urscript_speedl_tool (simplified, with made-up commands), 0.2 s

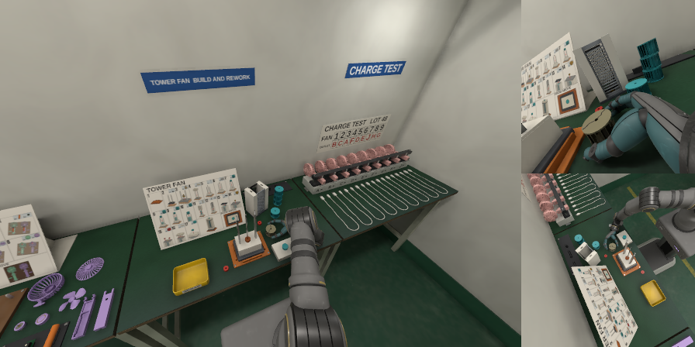R 56 757 528, -93 32 -17, -19 -2 98, 65, tips 14 -1 105, 20 77 105, 6 78 106. Base. Camera 776, 0 60 80, 100 0 0

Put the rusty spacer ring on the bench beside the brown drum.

speedl(in_tool([0.000, 0.000, 0.000, 0.00, 0.00, 0.00]), a=5)
rq_move(46)
set_thumb([0.000, 0.000, 0.000])
set_index([0.000, 0.000, 0.000])
set_middle([0.000, 0.000, 0.000])
set_base([0.000, 0.000, 0.00])
